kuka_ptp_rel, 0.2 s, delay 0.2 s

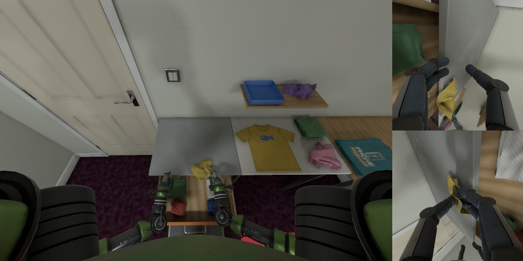R joints -66 -39 111 -101 -63 -62, 338 -98 868, 77 14 -63, -64 3 -77, 0, tips 0 -6 147, 12 7 148, -12 7 148. L joints -61 -45 106 -112 -66 -47, 326 157 858, 82 -13 -55, 56 8 82, 30, tips 0 24 146, 12 -24 147, -12 -23 147. Torso joints 670. Base. Head 0 55. Camera 102 0 1666, 57 0 -82, 0 -100 0

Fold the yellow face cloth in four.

R: PTP_REL {A1 7.82, A2 2.59, A3 5.09, A4 15.63, A5 5.26, A6 -17.28}
R: GRIP(0.2)
L: PTP_REL {A1 0.08, A2 0.01, A3 0.00, A4 -0.04, A5 0.07, A6 0.02}
L: GRIP(30.5)
